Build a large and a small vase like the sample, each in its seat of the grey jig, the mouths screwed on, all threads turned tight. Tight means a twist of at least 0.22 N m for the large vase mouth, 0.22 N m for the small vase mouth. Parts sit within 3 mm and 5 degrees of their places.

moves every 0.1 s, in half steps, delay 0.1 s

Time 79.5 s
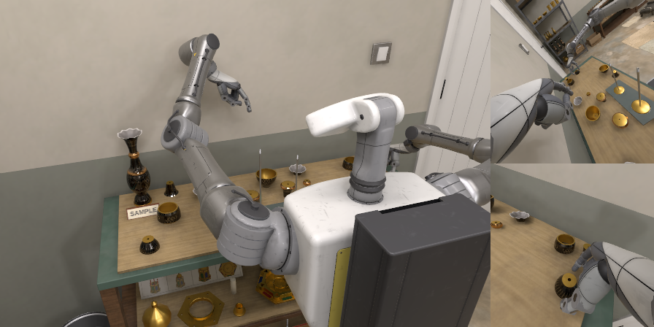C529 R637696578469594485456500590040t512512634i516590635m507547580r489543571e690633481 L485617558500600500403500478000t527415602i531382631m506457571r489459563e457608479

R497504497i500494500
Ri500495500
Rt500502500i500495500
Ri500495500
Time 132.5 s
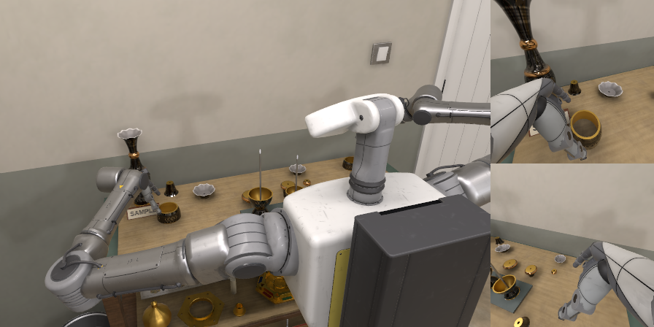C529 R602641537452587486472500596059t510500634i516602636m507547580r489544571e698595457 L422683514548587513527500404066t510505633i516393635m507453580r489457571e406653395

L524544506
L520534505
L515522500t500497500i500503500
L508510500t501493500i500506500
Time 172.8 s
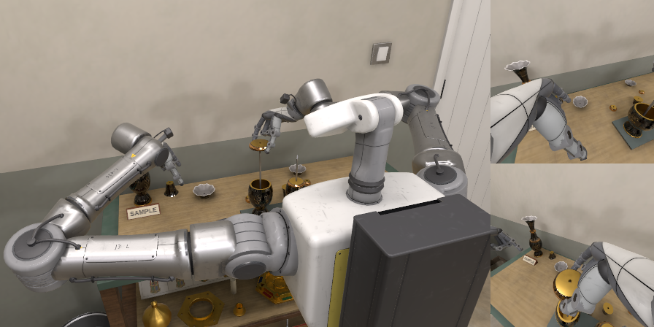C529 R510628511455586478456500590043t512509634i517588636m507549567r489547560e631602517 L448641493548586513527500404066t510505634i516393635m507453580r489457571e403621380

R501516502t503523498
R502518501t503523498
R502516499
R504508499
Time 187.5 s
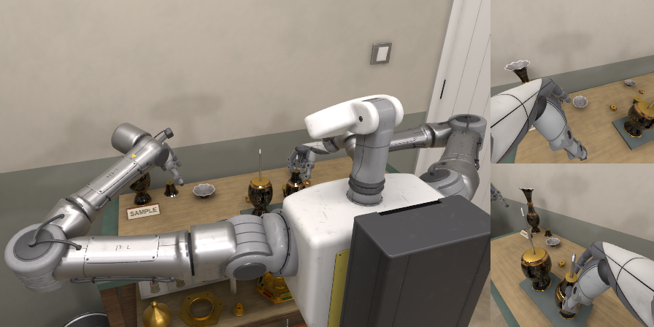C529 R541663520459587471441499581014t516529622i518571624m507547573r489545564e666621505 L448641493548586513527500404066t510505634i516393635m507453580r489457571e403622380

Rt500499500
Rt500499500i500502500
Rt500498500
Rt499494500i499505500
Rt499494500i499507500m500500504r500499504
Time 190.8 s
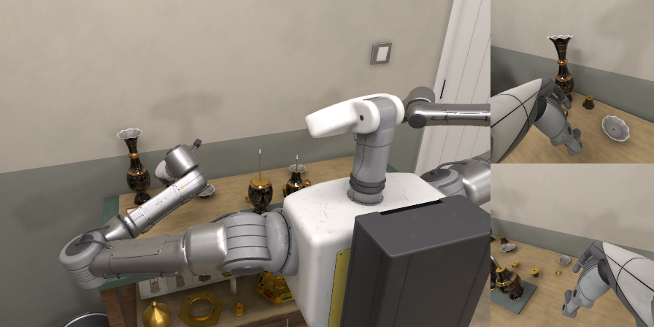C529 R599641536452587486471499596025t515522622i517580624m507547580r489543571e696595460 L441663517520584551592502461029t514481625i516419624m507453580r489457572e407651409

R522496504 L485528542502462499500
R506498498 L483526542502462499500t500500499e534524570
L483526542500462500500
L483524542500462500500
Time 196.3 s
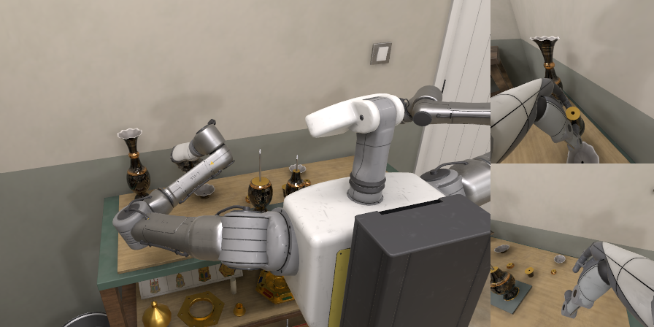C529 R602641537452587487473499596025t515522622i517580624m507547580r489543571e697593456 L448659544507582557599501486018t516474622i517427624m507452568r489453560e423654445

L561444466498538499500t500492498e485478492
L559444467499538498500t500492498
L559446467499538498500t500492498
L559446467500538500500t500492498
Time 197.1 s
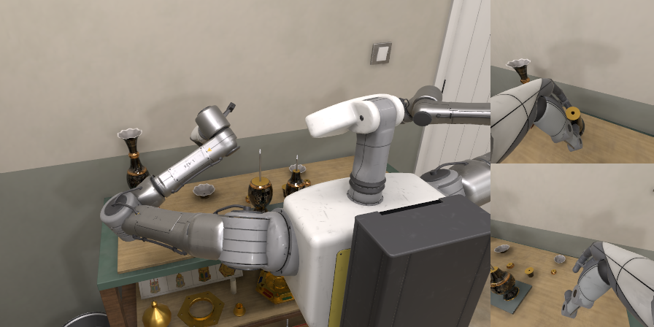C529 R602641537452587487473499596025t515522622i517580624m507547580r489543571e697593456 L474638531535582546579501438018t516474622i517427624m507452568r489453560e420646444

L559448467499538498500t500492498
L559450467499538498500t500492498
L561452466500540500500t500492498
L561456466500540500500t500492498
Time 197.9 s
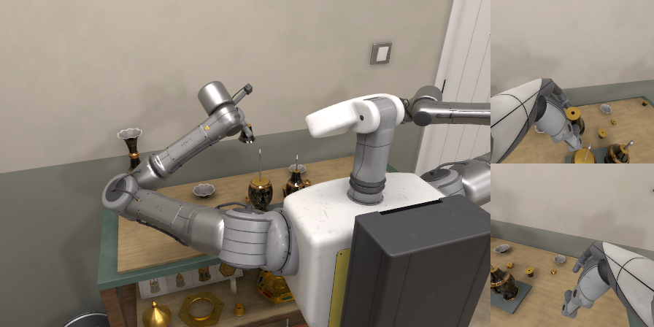C529 R603641537452587487473499596025t515522622i517580624m507547580r489543571e697593456 L502619516553582520534501406018t516474622i517427624m507452568r489453560e422635450

L540516479499528498500t500492498
L522526488499522498500t500492498
L507524494499514498500t500492498
L499514496499506498500t500492498
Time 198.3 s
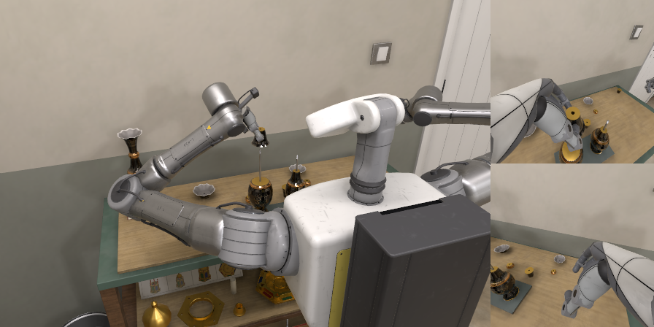C529 R603641537452587487473499596025t515522622i517580624m507547580r489543571e697593456 L511621511556582508513500401018t516474622i517427624m507452568r489453560e424638452

L499504496t500492498
Lt499492498
Lt499492498
Lt499492498
L498506499t499492498
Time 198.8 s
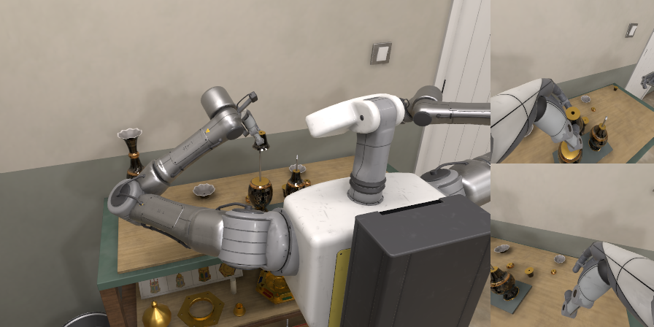C529 R603641537452587487473499596025t515522622i517580624m507547580r489543571e697593456 L511624511557582506511500401018t516474622i517427624m507452568r489453560e423640451

L498516499t499492498
L498518499t499492498
L497516497t499492498
Lt499492498
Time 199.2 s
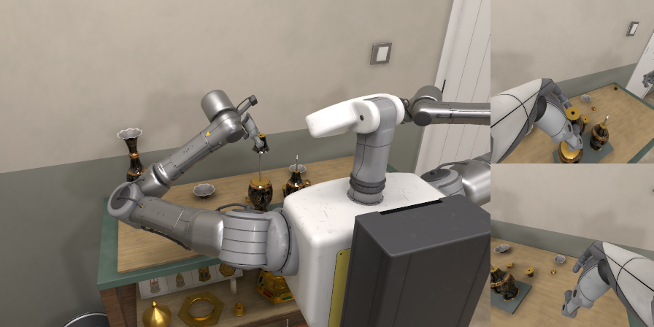C529 R603641537452587487473499596025t515522622i517580624m507547580r489543571e697593456 L511626512557582506511500401018t516474622i517427624m507452568r489453560e423642450

Lt499492498
Lt499492498
Lt499492498
L499504498t499492498
L499526498t499492498
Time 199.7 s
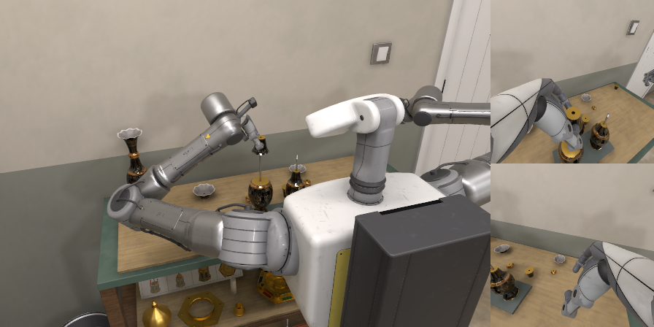C529 R603641537452587487473499596025t515522622i517580624m507547580r489543571e697593456 L510628511557582506511500401018t516474622i517427624m507452568r489453560e423643449

L499552498t499492498
L499576498t499492498
L499590496t499492498
L499584496t499492498
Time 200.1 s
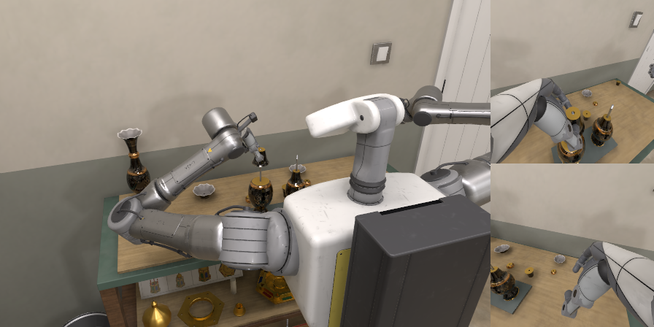C529 R602641537452587487473499596025t515522622i517580624m507547580r489543571e697593456 L510643511557582506511500401018t516474622i517427624m507452568r489453560e423655444

L499570498t499492498
L499550498t499492498
L499530498t499494499i501506498
L501514498t500498500i501502500
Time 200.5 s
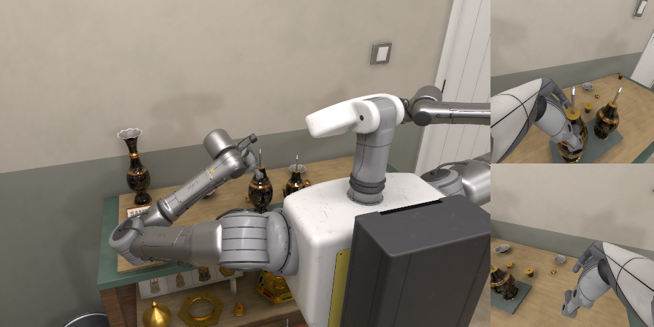C529 R602641537452587487473499596025t515522622i517580624m507547580r489543571e697593456 L510655511557582506511500401018t516474622i517427624m507452568r489453560e424663439

L499506498t500501500i500499500
L499502498
Lt500501500
Lt500501500i500499500
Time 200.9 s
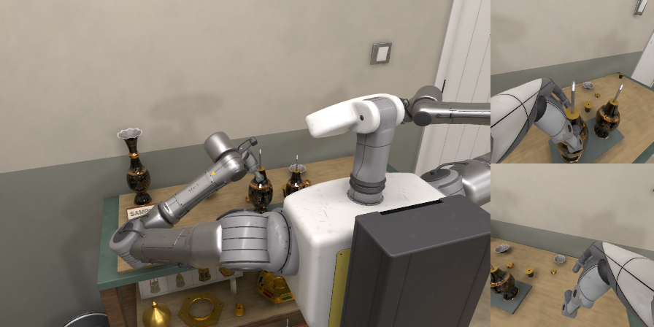C529 R603641537452587487473499596025t515522622i517580624m507547580r489543571e697593456 L510656511557582506511500401020t515475622i518426624m507452568r489453560e424664438

Lt499503500i499497500
Lt499507500i499491500m500501504r500502503
Li499493500m500501506r500502505
Lt500503500m500500506r500501506
Lm500500507r500501506
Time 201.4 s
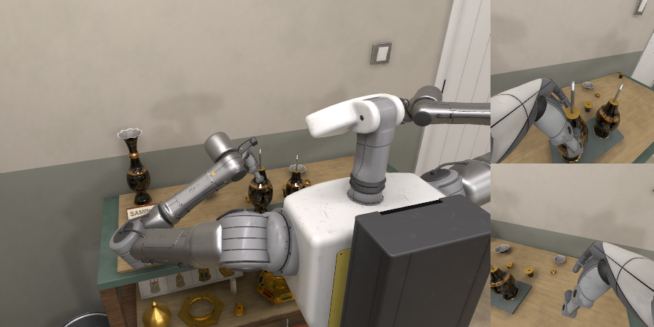C529 R603641537452587487473499596025t515522622i517580624m507547580r489543571e697593456 L511656511557582506511500401029t515481622i517418624m507453571r489455562e424665438

L497494497m500500506r500501506
L489482497m500501505r500502505
L476466496r500501503
L463450494m500500501
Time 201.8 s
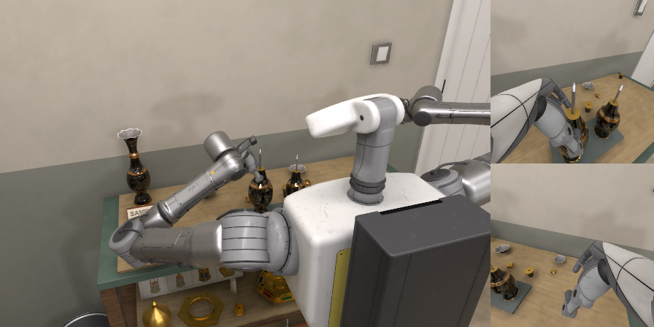C529 R603641537452587487473499596025t515522622i517580624m507547580r489543571e697593456 L510655511557582506511500401030t515481622i516418624m507453579r489456570e423663438

L455440496501502502500
L452448507501510504500
L454470523502520508500
L469512544503526512500
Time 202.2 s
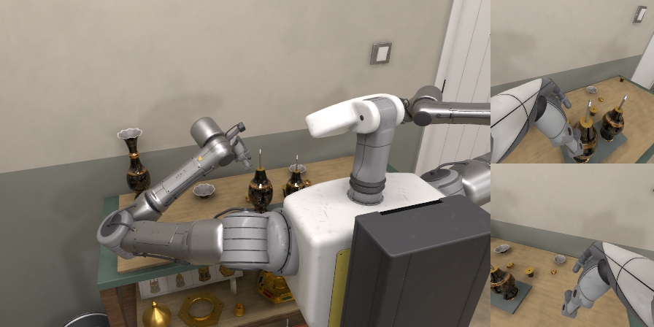C529 R603641537452587487473499596025t515522622i517580624m507547580r489543571e697593456 L501644512556583505508500400030t515481622i516418624m507453580r489457571e418654436

L485552558504528513500
L496572561504530515500
L502576560504530515500
R499496496 L503576555504530513500
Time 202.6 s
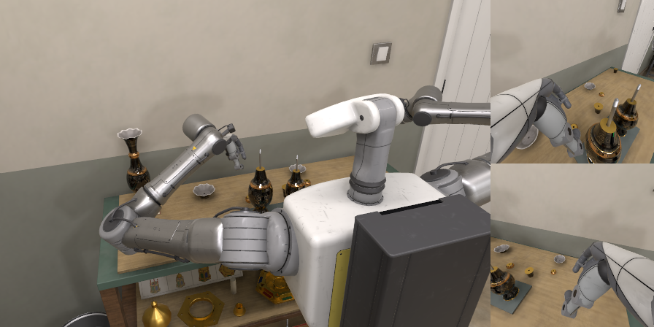C529 R602641538452587487473499596025t515522622i517580624m507547580r489543571e697593456 L496652523548588495486502401030t515481622i516418624m507453580r489457571e420654440

L502576553506530513500
L504574551506530515500
L503574547506530515500
L504572536506528513500
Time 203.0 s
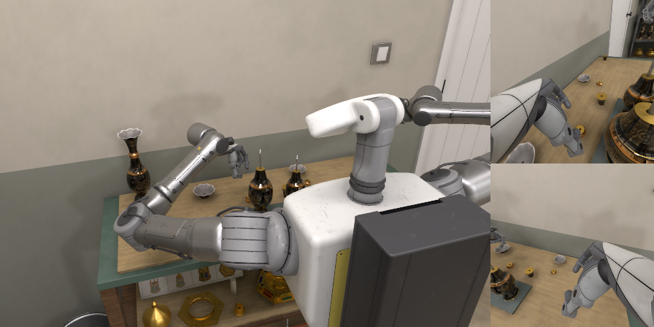C529 R602641537452587487473499596025t515522622i517580624m507547580r489543571e697593456 L496671536535593487460502408030t515481622i516418624m507453580r489457571e428658449

L507568525503524512500
L509558510503518510500
L508544500504512507500
L505524496503506503500
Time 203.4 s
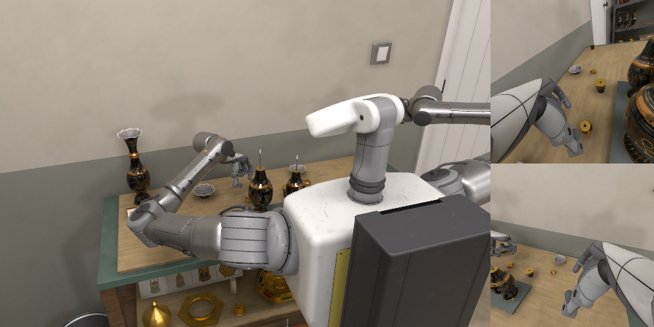C529 R602641537452587487473499596025t515522622i517580624m507547580r489543571e697593456 L497685541525595483445500416030t515481622i516418624m507453580r489457571e433661452

hold
L499500498500500500500
hold
L499502498
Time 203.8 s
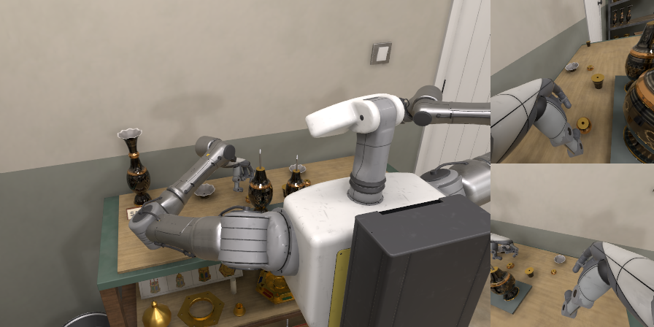C529 R602641537452587487473499596025t515522622i517580624m507547580r489543571e697593456 L498687541524596484444500417030t515481622i516418624m507453580r489457571e433661453

L505516495
L510534491
L511546489
L509546489
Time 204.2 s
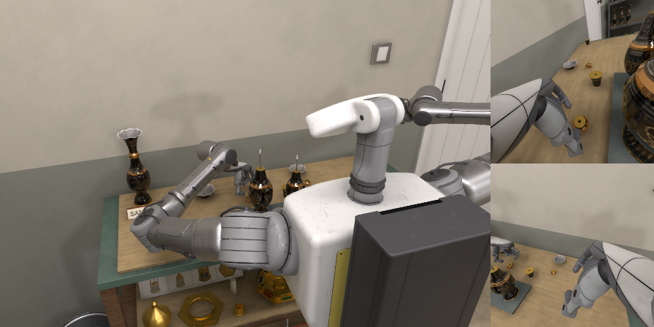C529 R602641537452587487473499596025t515522622i517580624m507547580r489543571e697593456 L499692540524596484444500417030t515481622i516418624m507453580r489457571e434663452

L508536492
L506526492t500499500i500501500
L503512495t501496500i501504500
L501504496
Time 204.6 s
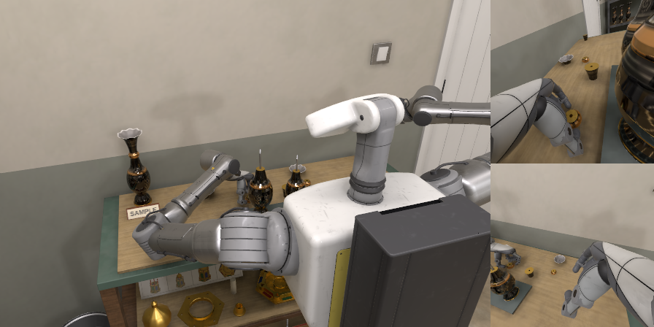C529 R602641537452587487473499596025t515522622i517580624m507547580r489543571e697593456 L501700539524596483444500417029t515481622i516418624m507453580r489457571e435668450

L499500498i501505500
Lt500497500i500505500
Lt500496500i500505500
Li500505500
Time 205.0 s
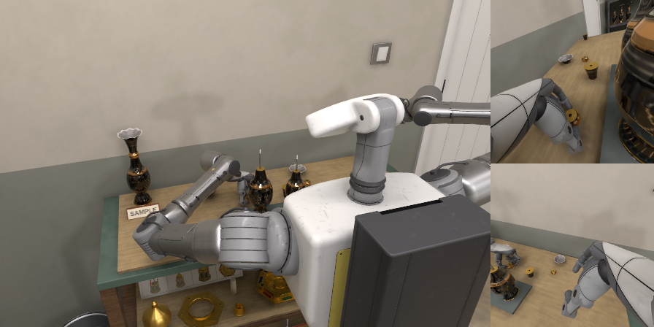C529 R602641537452587487473499596025t515522622i517580624m507547580r489543571e697593456 L501700539524596484444500417022t515476622i517425624m507453580r489457571e435669450

Lt500501500i500503500
Lt500498499i501503498r500500499
Lt500495499i501505498m500500497r500500497
hold
Lt500494499m500500496r500500497
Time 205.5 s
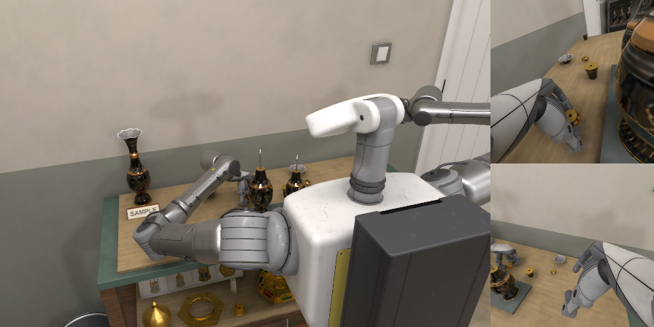C529 R602641537452587487473499596025t515522622i517580624m507547580r489543571e697593456 L501700539524596484444500417020t515476622i518427623m507453579r489457570e435669450

Lm500500497r500500497
L499496498t500495499m500500497r500500497
L499480498t500495499m500500497r500500497
L497462497
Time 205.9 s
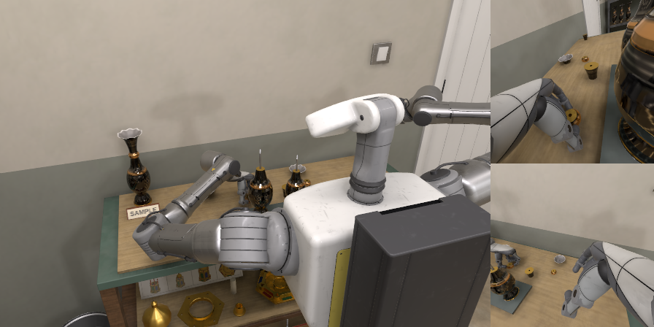C529 R602641537452587487473499596025t515522622i517580624m507547580r489543571e697593456 L501700539524596484444500417019t516475622i518427624m507453575r489457566e435669450

L497440497500496500500m500500497r500499498
L496422495500490500500
L494408493500490500500
L491400490500492500500m500499498r500499498
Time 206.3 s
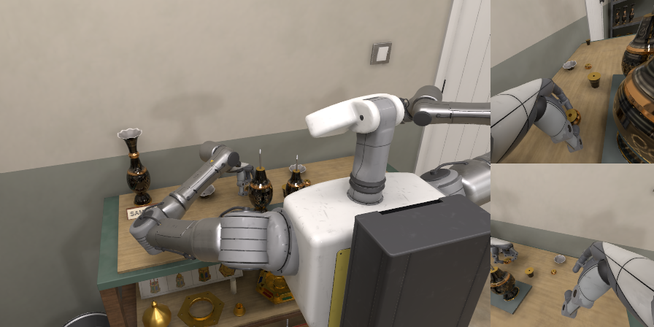C529 R602641537452587487473499596025t515522622i517580624m507547580r489543571e697593456 L501688539525596485447500415019t516475622i518427624m507453571r489456564e433664451

L490396488500492500500
L492396486500492500500
L496398478499490498500
L499398473499488498500
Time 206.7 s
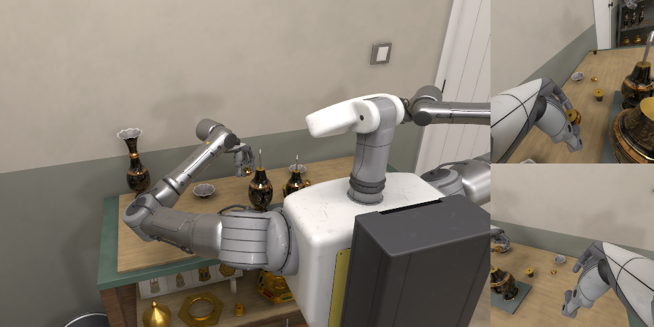C529 R602641537452587487473499596025t515522622i517580624m507547580r489543571e697593456 L499667537525596487453500412020t516475622i518427624m507452569r489455562e429653453

L503400466498484501500
L508402462498480501500
L513404457500478500500
L520408451500476500500
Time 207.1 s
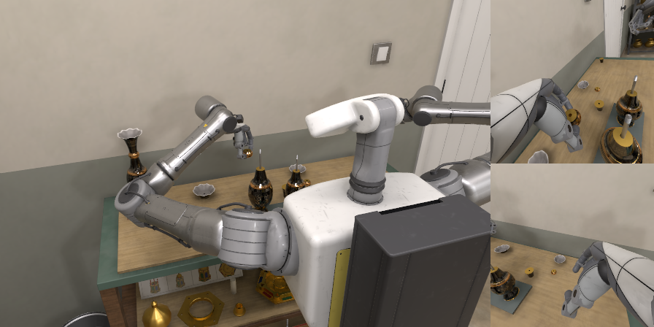C529 R602641537452587487473499596025t515522622i517580624m507547580r489543571e697593456 L500645530527596490464500407020t516475622i518427624m507452569r489455562e426642454

L526416443500474500500
L529428440500474500500
L531454440498478501500
L530482444498484499500
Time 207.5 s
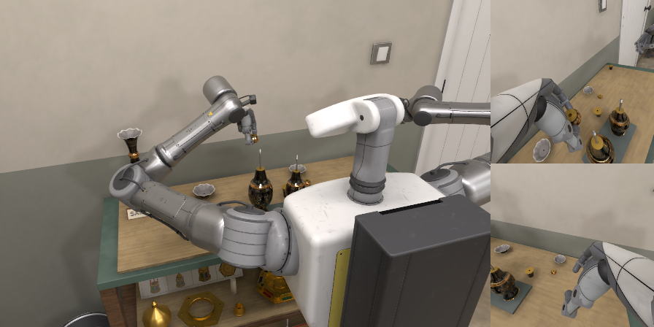C529 R602641537452587487473499596025t515522622i517580624m507547580r489543571e697593456 L506627519528596496483501401020t516475622i518427624m507452569r489455562e425630455

L519508464498490499500e503506503
L508524483500494500500e505520503
L502520493
hold
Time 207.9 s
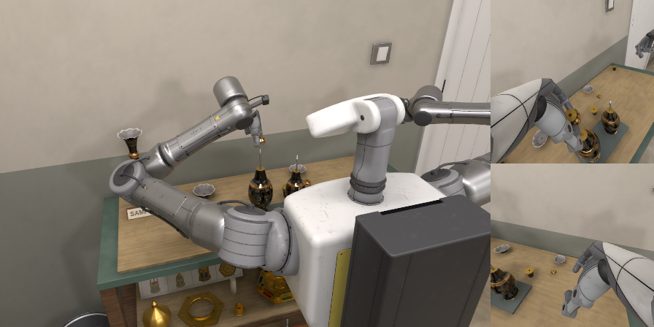C529 R602641537452587487473499596025t515522622i517580624m507547580r489543571e697593456 L510627511529596498493501400020t516475622i518427624m507452569r489455562e425629455

hold
hold
L499508498
L502518499
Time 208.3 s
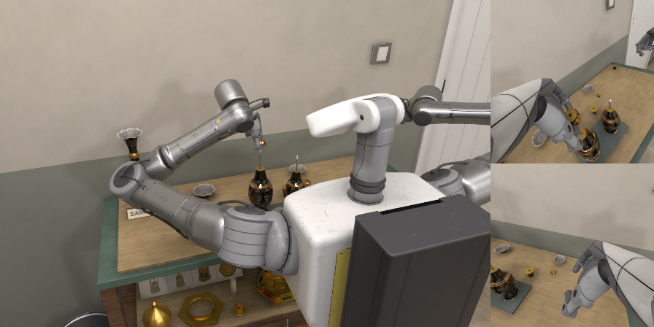C529 R602641537452587487473499596025t515522622i517580624m507547580r489543571e697593456 L510628511529596498493500400020t516475622i518427624m507452569r489455562e425630455

L501520498
L499516498
hold
L499502496
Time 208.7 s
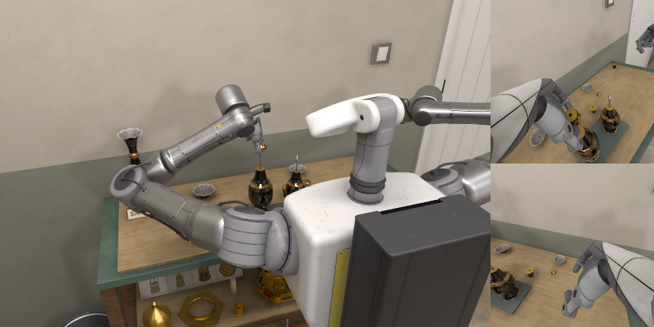C529 R602641537452587487473499596025t515522622i517580624m507547580r489543571e697593456 L511632511529596498492500400020t516475622i518427624m507452569r489455562e425633455

hold
hold
L499524498
L499550498
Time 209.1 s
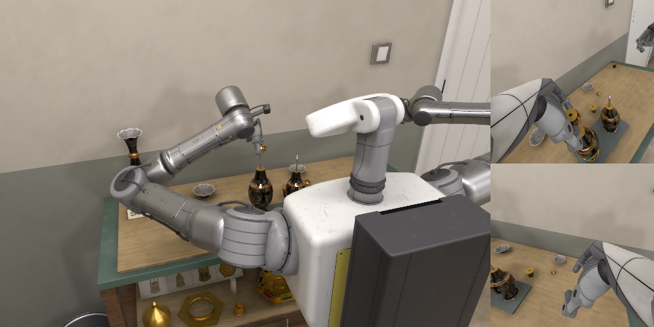C529 R602641537452587487473499596025t515522622i517580624m507547580r489543571e697593456 L511633511529596498492500400020t516475622i518427624m507452569r489455562e425633455

L498562499
L497560497
L499546496
L501528496t500496499i500504499
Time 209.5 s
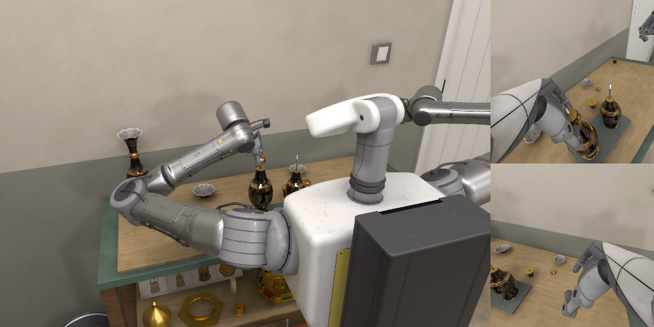C529 R602641537452587487473499596025t515522622i517580624m507547580r489543571e697593456 L511645511529596498493500400020t516475622i518427624m507452569r489455562e424642452

L501514498t500499500i500501500
L499504498t500501500i500499500
L499500498
Lt500501500i500499500
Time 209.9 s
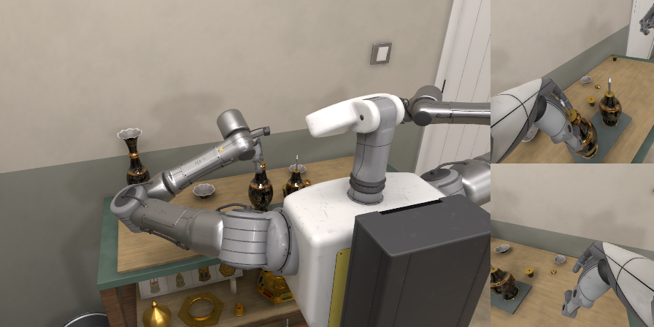C529 R602641537452587487473499596025t515522622i517580624m507547580r489543571e697593456 L511649511529596498492500400021t515476622i517426624m507452569r489455562e424645450

Lt500501500i500499500
Lt500503500i500497500
Lt499506501i499493499m500501503r500501503
Lt499505501i499493500m500501506r500501506
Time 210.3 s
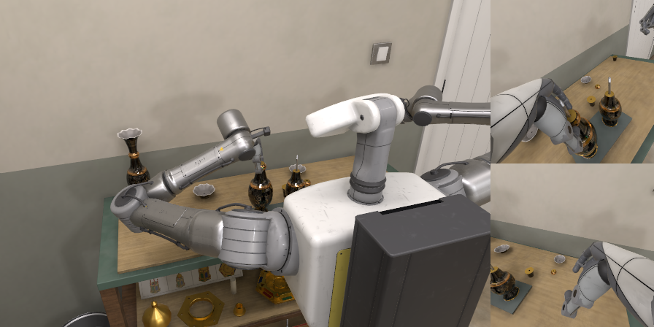C529 R602641537452587487473499596025t515522622i517580624m507547580r489543571e697593456 L511649511529596498492500400024t515478622i517423624m507452569r489455562e424645451

Lt499502500m500500507r500501506
Lm500500506r500501506
R498500499t500498500i500501500 L497496497m500500505
R487512506501498498500 L493478498r500500503
